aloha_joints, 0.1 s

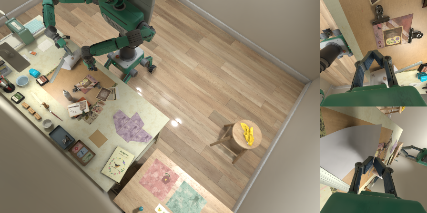R joints 98 42 80 96 -39 -44 -149, 539 -83 846, 1 84 -55, 0 55 84, 2. L joints 137 18 42 89 -38 -66 -50, 538 162 888, 0 -9 -100, 100 0 0, 0. Torso joints 110. Base. Camera 957 1031 2294, -35 -18 -92, -63 77 9
[2.385, 0.320, 0.732, 1.554, -0.667, -1.157, -0.865, 0.00, 1.714, 0.742, 1.388, 1.683, -0.676, -0.760, -2.600, 0.02, 0.110, 0.000, 0.000, 0.000]

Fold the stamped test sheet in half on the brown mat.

[2.385, 0.320, 0.732, 1.554, -0.668, -1.157, -0.865, 0.00, 1.663, 0.708, 1.391, 1.671, -0.670, -0.715, -2.633, 0.00, 0.110, 0.000, 0.000, 0.000]
